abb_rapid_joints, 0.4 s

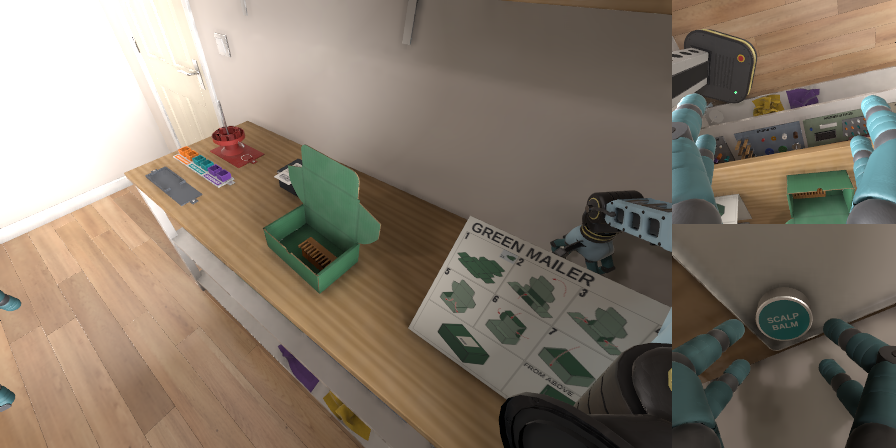R joints 79 83 -118 48 -80 52 150, 314 -768 65, -2 -29 -96, 100 -4 0, 58, tips 19 -37 131, 19 37 131, -19 37 131, -19 -37 131. L joints 109 75 -88 121 -75 105 64, 379 290 330, 0 0 -100, 96 26 0, 112, tips 19 66 131, 19 -67 131, -19 -67 131, -19 66 131. Torso joints 806. Base. Camera 129 -32 649, 66 -26 -71, -36 -93 0
T_ROB_R: MoveAbsJ [79.2,82.6,-117.5,47.9,-79.8,52.3,150.3], vmax, fine, tool0;
T_ROB_R: g_MoveTo 58.3;
T_ROB_R: Set_thumb [18.5,-37.3,130.7];
T_ROB_R: Set_index [18.6,37.3,130.7];
T_ROB_R: Set_middle [-18.6,37.4,130.8];
T_ROB_R: Set_ring [-18.6,-37.0,131.0];
T_ROB_L: MoveAbsJ [108.7,74.9,-87.9,121.4,-74.8,104.5,63.9], vmax, fine, tool0;
T_ROB_L: g_MoveTo 111.7;
T_ROB_L: Set_thumb [18.6,66.1,131.0];
T_ROB_L: Set_index [18.6,-66.5,131.2];
T_ROB_L: Set_middle [-18.6,-66.5,131.2];
T_ROB_L: Set_ring [-18.6,65.6,131.0];
Set_torso [806.3];
Set_base [0.0,0.0,0.0];

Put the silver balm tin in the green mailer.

T_ROB_R: MoveAbsJ [78.8,82.0,-117.8,47.1,-79.5,52.0,150.4], vmax, fine, tool0;
T_ROB_R: g_MoveTo 58.6;
T_ROB_R: Set_thumb [18.5,-37.8,130.8];
T_ROB_R: Set_index [18.6,37.1,130.7];
T_ROB_R: Set_middle [-18.6,37.8,130.8];
T_ROB_R: Set_ring [-18.6,-37.6,131.0];
T_ROB_L: Set_thumb [18.6,66.2,131.0];
T_ROB_L: Set_index [18.6,-65.6,131.7];
T_ROB_L: Set_middle [-18.6,-65.6,131.2];
T_ROB_L: Set_ring [-18.6,65.5,131.3];
Set_base [0.1,0.1,0.0];
